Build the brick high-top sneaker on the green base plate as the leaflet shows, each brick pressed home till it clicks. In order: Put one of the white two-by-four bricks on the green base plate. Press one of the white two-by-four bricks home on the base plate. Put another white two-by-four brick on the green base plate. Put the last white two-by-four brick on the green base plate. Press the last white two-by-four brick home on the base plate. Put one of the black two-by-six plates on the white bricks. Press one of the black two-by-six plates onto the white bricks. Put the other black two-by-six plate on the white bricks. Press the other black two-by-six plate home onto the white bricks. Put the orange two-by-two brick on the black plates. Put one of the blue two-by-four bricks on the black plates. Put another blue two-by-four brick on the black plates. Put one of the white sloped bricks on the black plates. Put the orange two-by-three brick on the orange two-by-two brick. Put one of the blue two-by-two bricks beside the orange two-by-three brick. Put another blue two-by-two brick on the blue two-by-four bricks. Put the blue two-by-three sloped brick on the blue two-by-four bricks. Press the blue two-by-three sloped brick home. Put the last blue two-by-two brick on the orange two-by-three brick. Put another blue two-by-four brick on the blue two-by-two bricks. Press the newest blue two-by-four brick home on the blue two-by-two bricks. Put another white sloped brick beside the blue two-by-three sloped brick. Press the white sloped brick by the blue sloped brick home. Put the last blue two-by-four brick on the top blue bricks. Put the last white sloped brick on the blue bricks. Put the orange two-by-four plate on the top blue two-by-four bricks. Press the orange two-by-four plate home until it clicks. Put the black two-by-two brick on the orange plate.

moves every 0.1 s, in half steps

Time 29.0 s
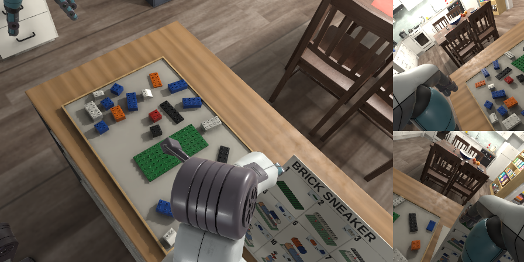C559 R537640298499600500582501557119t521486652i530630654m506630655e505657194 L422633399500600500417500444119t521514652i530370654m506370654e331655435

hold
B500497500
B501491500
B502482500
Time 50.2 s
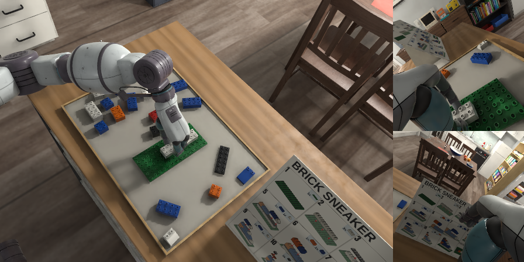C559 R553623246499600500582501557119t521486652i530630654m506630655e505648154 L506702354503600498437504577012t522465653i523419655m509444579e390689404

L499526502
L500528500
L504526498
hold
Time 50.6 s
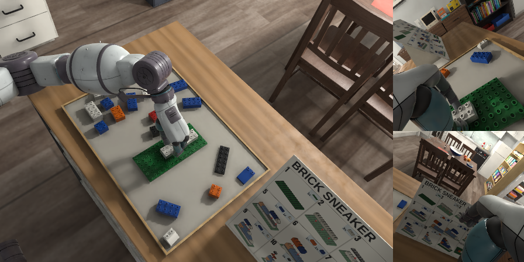C559 R553623246499600500582501557119t521486652i530630654m506630655e505648154 L506703354503600498437504577013t521465653i523420655m509444579e390690404

L500522500
hold
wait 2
L500518500t502480494i503520494
L500512500t501493499i501507499
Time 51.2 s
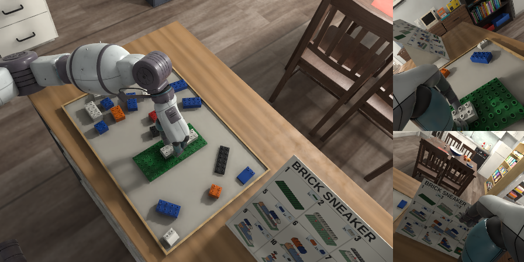C559 R553623246499600500582501557119t521486652i530630654m506630655e505648154 L506703354503600498437504577013t521465653i523420655m509444579e390690404

L500510500t500501500i500499500
L500506500
L500504500
L502494501t500501500i500500499
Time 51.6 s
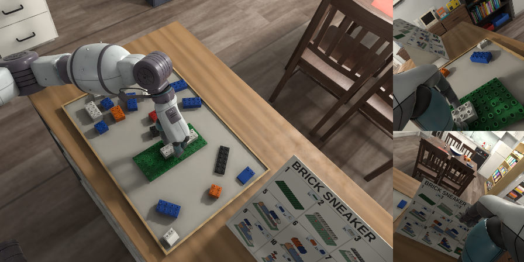C559 R554623246499600500582501557119t521486652i530630654m506630655e505648154 L506704354503600498437503577016t521467653i523417655m509444579e390690404

L500472500t500503500i499498500
L497452501500498500500t501502500i500499500m500500501
L484460506500490500500t500503500i499496500m500501503
L467478516499478502500m500501507e457488524
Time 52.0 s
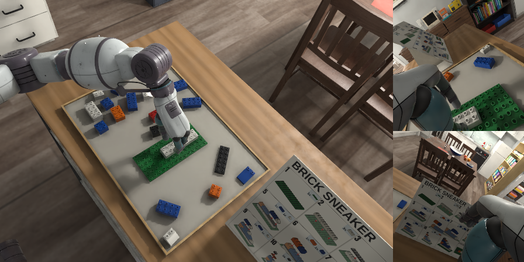C559 R554623246499600500582501557119t521486652i530630654m506630655e505648154 L505696354503600498434503575019t521469653i523416655m509444580e390687405

L438484530500458500500t500502500m500500507
L413480542500442500500i500499500m499500508
L394482549498430499500m499500507
L386486553498424499500m500500503
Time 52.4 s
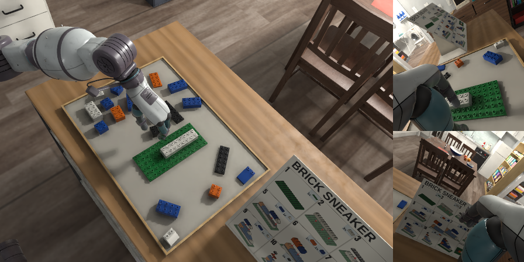C559 R554623246499600500582501557119t521486652i530630654m506630655e505648154 L488693362503600499410503544022t521471653i522413654m508445589e368685413

L385494555500422500500m500500502
L385500555500422500500m500500502
L386508553499422502500e374470511
L386516553499422502500e384468503
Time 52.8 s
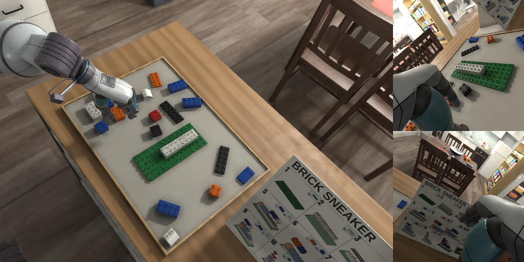C559 R554623246499600500582501557119t521486652i530630654m506630655e505648154 L463693374504600500401504487022t521471653i522413654m508445592e338680418

L393520550501426503500m500500501e402472498
L403524545501434503500e420478494
L429522536501450503500e446482494
L454516524501468503500
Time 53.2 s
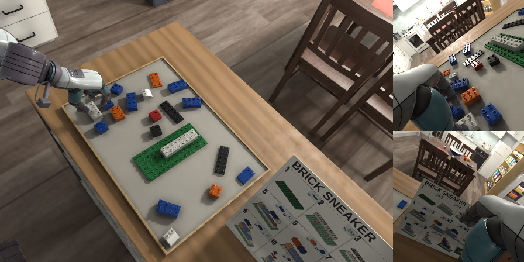C559 R553623246499600500582501557119t521486652i530630654m506630655e505648154 L443697383504600502418504443022t521471653i522413654m508445593e318674417

L479510513501484503500
hold
hold
hold
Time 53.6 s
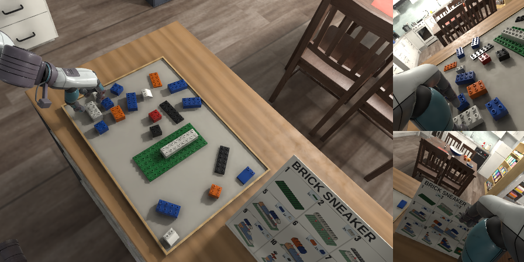C559 R554623246499600500582501557119t521486652i530630654m506630655e505648154 L440698385503600502422504437022t521471653i522413654m508445593e317674417

L528496516t500502500i499498500
L548494533503500499500
L536504525510500490500
L510516507516500480500
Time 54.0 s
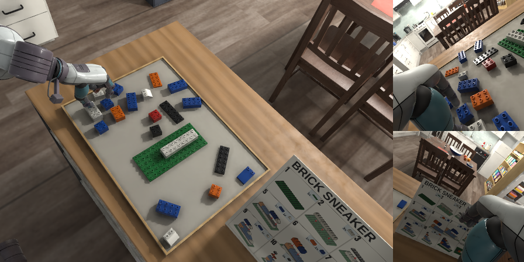C559 R554623246499600500582501557119t521486652i530630654m506630655e505648154 L447698390506600505422507438024t521473653i522411655m508445593e322676417

L495518497514500483500
L493516495
L488512497502500497500
L482508495
